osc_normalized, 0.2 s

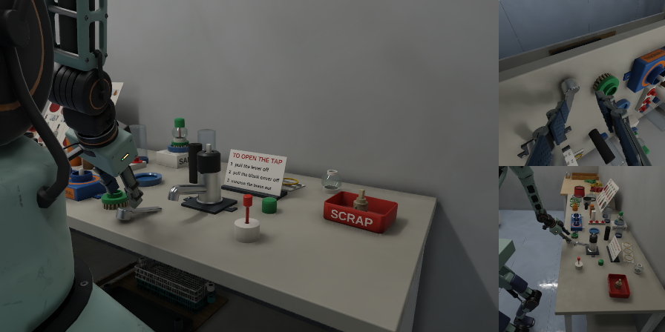R 367 412 65, 45 46 -77, -30 88 36, 50. Camera 11 -234 299, 73 63 -25, 66 -76 1

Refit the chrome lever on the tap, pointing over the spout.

[0.011, 0.006, 0.004, -0.052, 0.223, -0.009, 0.27]
